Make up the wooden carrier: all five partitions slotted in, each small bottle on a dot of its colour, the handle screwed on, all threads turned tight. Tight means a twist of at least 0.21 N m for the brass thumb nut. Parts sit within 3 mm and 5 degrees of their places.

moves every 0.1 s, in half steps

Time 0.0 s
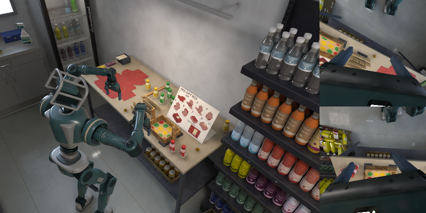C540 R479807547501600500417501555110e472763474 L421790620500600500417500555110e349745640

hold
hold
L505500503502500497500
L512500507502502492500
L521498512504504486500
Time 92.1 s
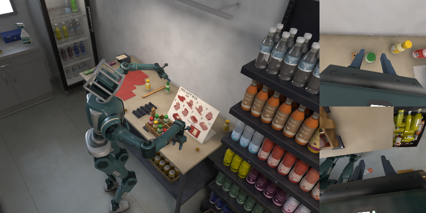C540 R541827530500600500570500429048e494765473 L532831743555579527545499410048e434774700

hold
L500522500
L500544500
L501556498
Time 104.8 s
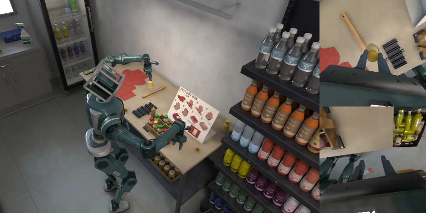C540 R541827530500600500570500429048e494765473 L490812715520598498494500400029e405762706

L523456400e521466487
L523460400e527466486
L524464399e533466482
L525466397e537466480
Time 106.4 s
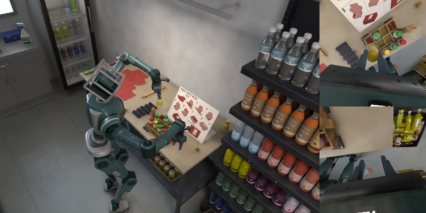C540 R541827530500600500570500429048e494765473 L511796625519598497491499400029e443737675

L520562419
L515584442
L509596464
L503590483
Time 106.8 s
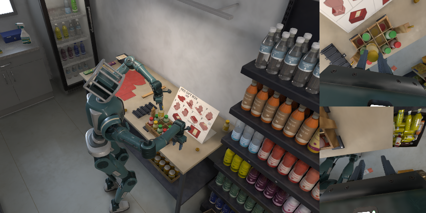C540 R542827530500600500570500429048e494765473 L514812611519598497491499400029e453742667

L500574496
L499542502e510510494
L499516502
hold
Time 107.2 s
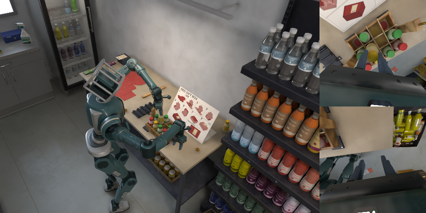C540 R542827530500600500570500429048e494765473 L514823610520598497491499400029e456745666

L500498500
L500500500
L500510500
L500520500
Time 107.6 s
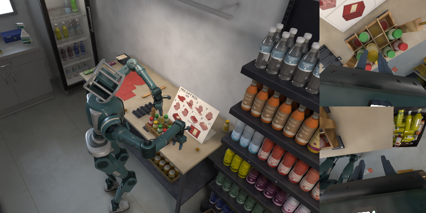C540 R541827530500600500570500429048e494765473 L514824610520598497491499400029e456745666

L500526500
L500528500
L500540500
L500554500
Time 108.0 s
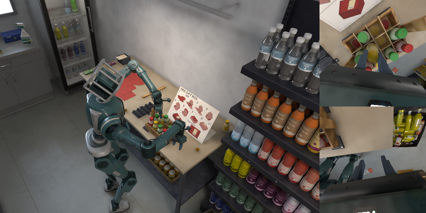C540 R541827530500600500570500429048e494765473 L514830610520598497491499400029e458748665

L500560500
L500554500
L500532500
hold
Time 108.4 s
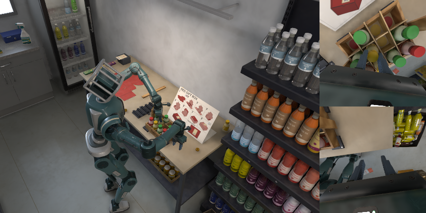C540 R541827530500600500570500429048e494765473 L514840610520598497491499400029e461753664

hold
hold
L499504502502500501513
hold
L500502500500500500500
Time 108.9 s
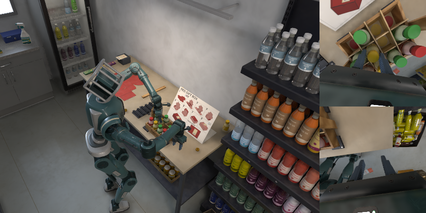C540 R541827530500600500570500429048e494765473 L514841610519598498491499400042e461753664

hold
L500484500
L500456500
L500430512500500500506
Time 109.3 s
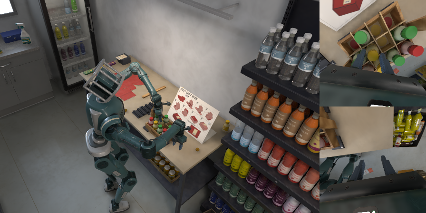C540 R542827530500600500570500429048e494765473 L514837610520598497491499400042e460751665

L499418537
L499426564
L497450589
L495476604e449498560
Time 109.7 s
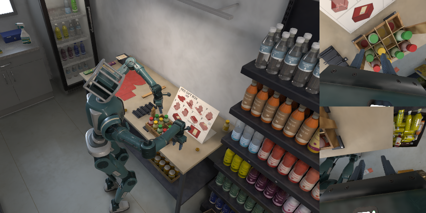C540 R541827530500600500570500429048e494765473 L514823622520598497491499400048e451746674

L496492611e450506559
L497502612e453516556
L497510612e455522553
L497516609
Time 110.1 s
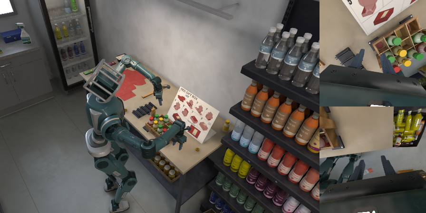C540 R541827530500600501570500429048e494765473 L513822646520598497491499400048e441749686

L498522607
L497522596
L498518575
L499512546
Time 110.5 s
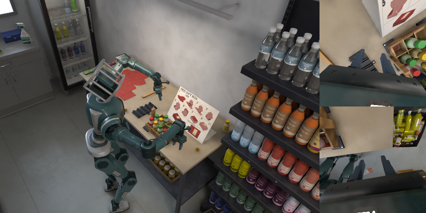C540 R541827530500600500570500429048e494765473 L513826666520598497491499400048e434755694

L501504519
L500500504
hold
hold
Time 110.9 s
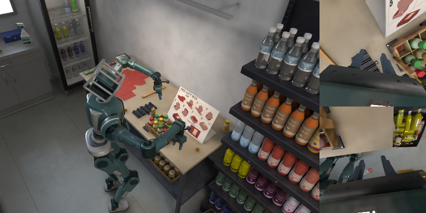C540 R541827530500600500570500429048e494765473 L513827668520598498491499400048e433756695

B500499496
B501496484
L501500498 B503491467
B505486450
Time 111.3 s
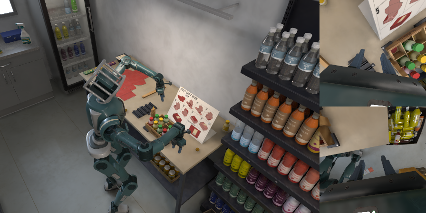C540 R540826520500600500565500424048e490765468 L520827660520598496485499401048e440756692

B507483439
B507481433
B507481432
B506482437
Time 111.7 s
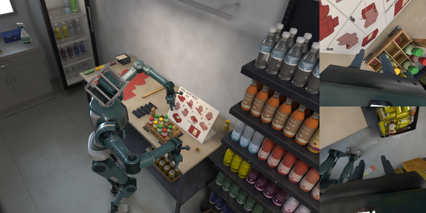C540 R534827492500600500552500414048e474765447 L538827633519598493468499405048e467756677

B505485447
B504489461
B502495478
hold
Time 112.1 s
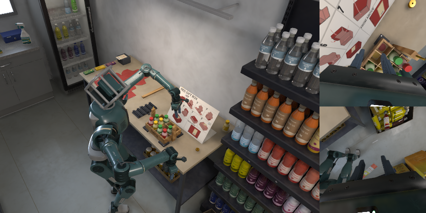C540 R526827472500600501541501409048e461765436 L548827612518598491457500410048e482756665

hold
hold
hold
hold
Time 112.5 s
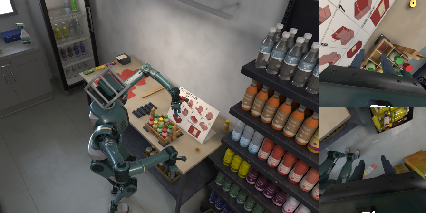C540 R526827473500600500541500409048e461765436 L547827613518598491457499410048e482756666

hold
hold
L485500526499496497500
L469500554498490496500
L452498578497486494500e432520574
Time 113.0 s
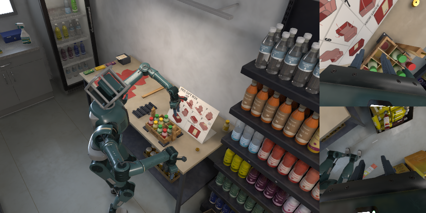C540 R526827473500600501541500409048e461765436 L546827616519598491459500409048e478756671

L447500592498482492500e415534582
L447500599496478491500e405542579
L450500601496476491500e400554572
L456500607497474489500
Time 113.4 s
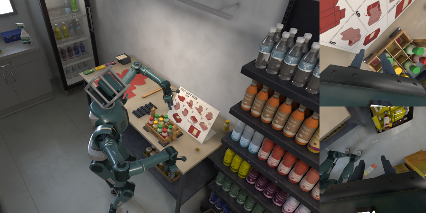C540 R526827473500600501541500409048e461765436 L535827636527596491472499404048e458765687

L465500612498474487500
L478500612498472487500
L489500614499472486500
L504500616501472487500
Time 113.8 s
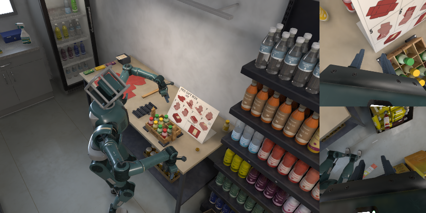C540 R526827473500600500541500409048e461765436 L529826659537593496491499400048e439776695

L516502616501472487500
L531502613501470487500
L544502611504470486500
L556502607504472486500
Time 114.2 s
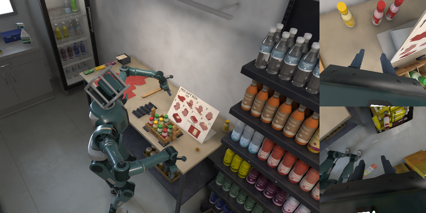C540 R526827473500600500541500409048e461765436 L534827683546589505512499401048e435779696

L564502600505472487500
L573502593505474487500
L580504589505476487500
L584508586504478489500
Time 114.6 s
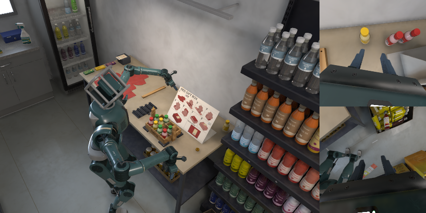C540 R526827473500600500541500409048e461765436 L548827704552584517531500405048e446776694

L582510578506480490500e588484468
L569512561505484491500
L549514543504490493500
L525512521
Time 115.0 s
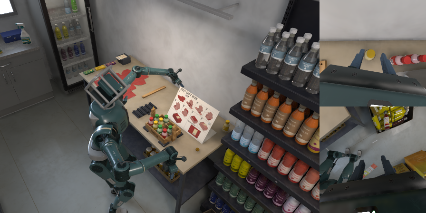C540 R526827473500600500541500409048e461765436 L564831720555580526544500410048e462775687

hold
hold
hold
L503522499
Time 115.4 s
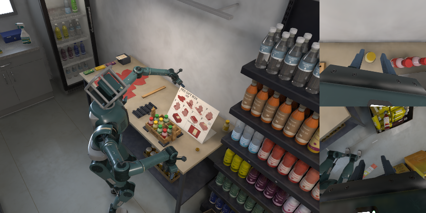C540 R526827473500600500541500409048e461765436 L565831721555579527544500410048e463775687

L504544500
L503554502
L502546501
L500526500
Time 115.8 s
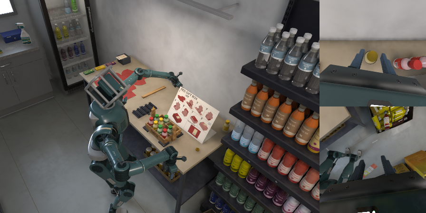C540 R526827473500600500541500409048e461765436 L565840721555579527544500410048e465779686

hold
L501500498
L500500500500500500478
L500500500
